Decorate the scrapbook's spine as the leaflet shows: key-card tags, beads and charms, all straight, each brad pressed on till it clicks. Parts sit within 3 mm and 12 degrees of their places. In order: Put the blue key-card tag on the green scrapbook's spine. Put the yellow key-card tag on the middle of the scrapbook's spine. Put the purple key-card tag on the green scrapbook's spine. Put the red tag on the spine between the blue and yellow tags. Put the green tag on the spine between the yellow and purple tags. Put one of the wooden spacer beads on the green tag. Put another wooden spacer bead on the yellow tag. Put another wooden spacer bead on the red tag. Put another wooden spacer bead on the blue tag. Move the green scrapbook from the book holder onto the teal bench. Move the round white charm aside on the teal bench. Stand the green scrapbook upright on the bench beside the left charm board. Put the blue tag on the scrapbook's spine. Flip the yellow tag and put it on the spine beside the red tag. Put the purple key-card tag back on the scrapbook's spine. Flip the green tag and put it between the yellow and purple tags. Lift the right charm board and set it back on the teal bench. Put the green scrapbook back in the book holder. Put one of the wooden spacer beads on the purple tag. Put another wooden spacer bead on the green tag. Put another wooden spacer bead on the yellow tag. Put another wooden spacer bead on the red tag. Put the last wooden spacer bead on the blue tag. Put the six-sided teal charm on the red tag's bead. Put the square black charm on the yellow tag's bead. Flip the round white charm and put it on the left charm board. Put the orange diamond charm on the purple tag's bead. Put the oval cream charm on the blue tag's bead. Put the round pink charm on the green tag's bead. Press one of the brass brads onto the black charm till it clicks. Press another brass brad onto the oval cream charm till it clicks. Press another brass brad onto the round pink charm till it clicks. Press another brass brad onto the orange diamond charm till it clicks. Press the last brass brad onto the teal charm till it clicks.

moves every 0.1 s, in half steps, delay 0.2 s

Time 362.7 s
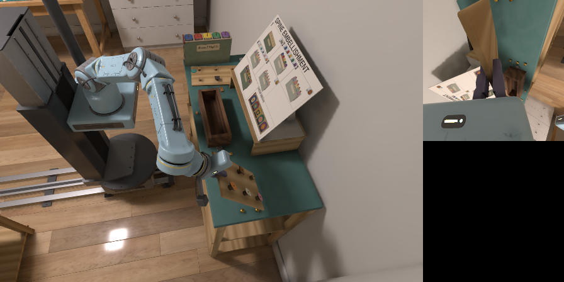C556 R517664332563577511425564485007e457620403

R469512534504500487500
R478510524504500490500e498486520
R486512512502500489500
R490516505502500483500
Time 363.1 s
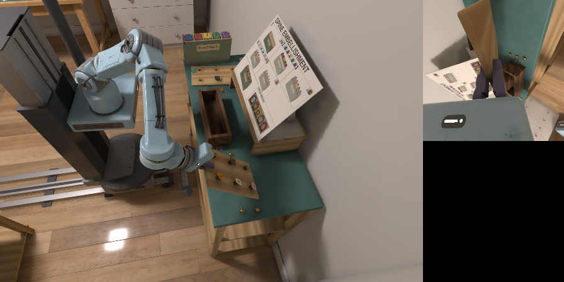C556 R509668340572568513433573487007e455612411

R492524500506500476500
R493534502506500470500
R494548500506502467500
R497556500506502467500
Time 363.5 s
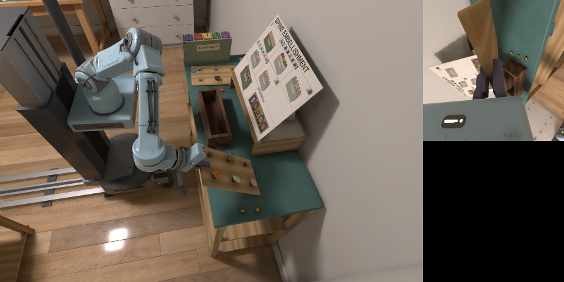C556 R506671342580559514443581489007e454612410

R497566500507500466500
R500570500507500466500
R500574500507500466500
R500570500507500469500e497566441
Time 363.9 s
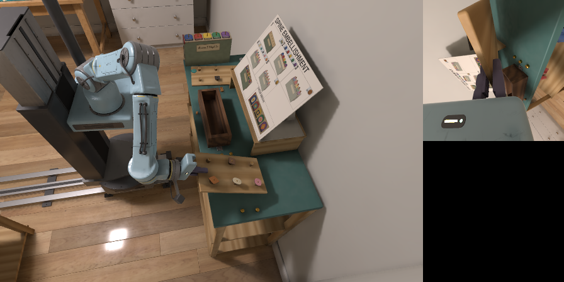C556 R506684342592536516465593493007e453617400

R497566500506502473500
R499556501505500477500
R499546501503500481500
R499544499502500489500
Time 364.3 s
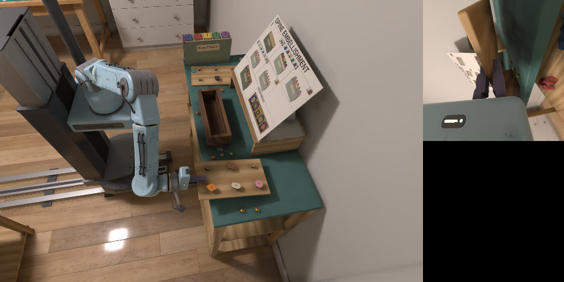C556 R506699342598513516487599498007e452631387

R500540500501500490500
R500538500
R499534501501500496500
R500526503501500496519
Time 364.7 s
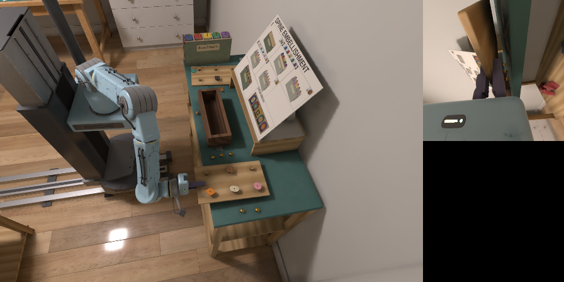C556 R506709342599503516497600499007e451641380

R500516500
hold
hold
hold
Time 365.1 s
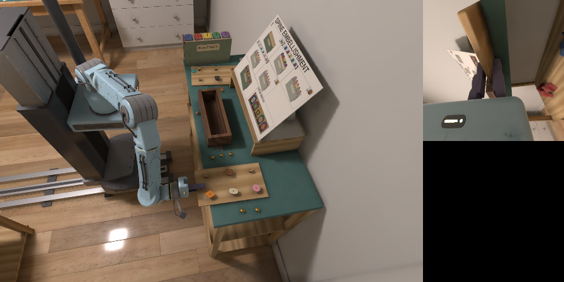C556 R506715343599500516500600500018e451646378

hold
R500506500
R500512500
R500514500
R497512500
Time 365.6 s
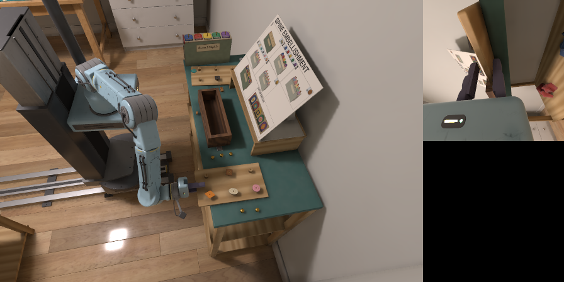C556 R506716343599500516500600500026e451647377

R484506496
R467500494
R453498492
R449496491
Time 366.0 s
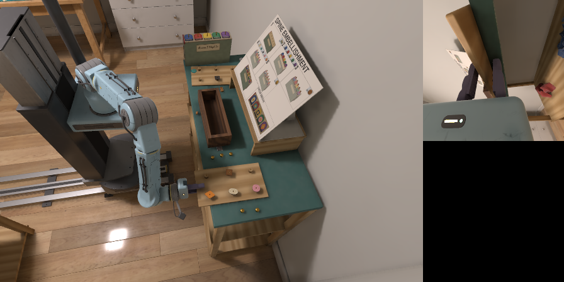C556 R504718342599500516500600500026e450648376

R457486491499498504500
R474476495498498511500
R496474502498498511500
R513480504499498510500
